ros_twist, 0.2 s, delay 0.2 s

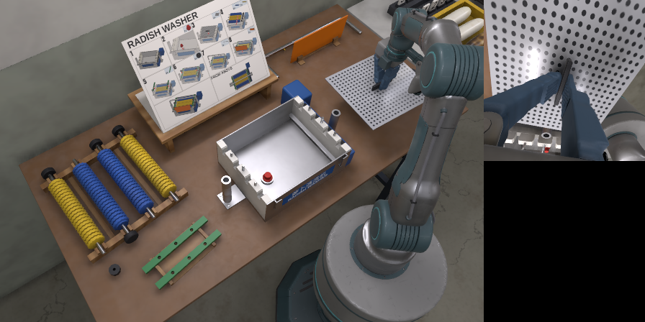R 460 -281 154, -1 -1 -100, -100 -8 1, 7. Base. Camera -147 533 1172, 46 -23 -86, -45 -89 0

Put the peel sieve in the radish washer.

twist: {linear: {x: -0.038, y: 0.241, z: 0.093}, angular: {x: -0.07, y: -0.01, z: -0.09}}
gripper: {position: 0.000}
cmd_vel: {linear: {x: 0.000, y: 0.000}, angular: {z: 0.00}}
